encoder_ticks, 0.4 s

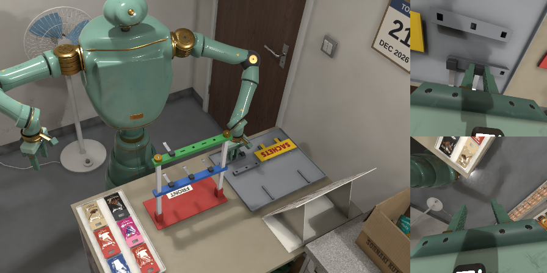R joints 93 76 -83 108 -128 120 -69, 398 -411 352, 1 0 -100, 87 -49 0, 55. L joints 61 71 -105 101 78 -54 -113, 327 415 35, 5 1 -100, 18 -98 0, 20. Torso joints 455. Base. Camera 1556 -291 1543, -65 29 -70, 35 94 7
3109,2914,1109,3277,587,3414,1260,55,2740,2859,849,3198,2931,1429,763,20,455,0,0,2048

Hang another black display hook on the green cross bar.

3109,2915,1109,3278,587,3414,1260,55,2747,2869,851,3211,2936,1419,765,0,455,0,0,2048
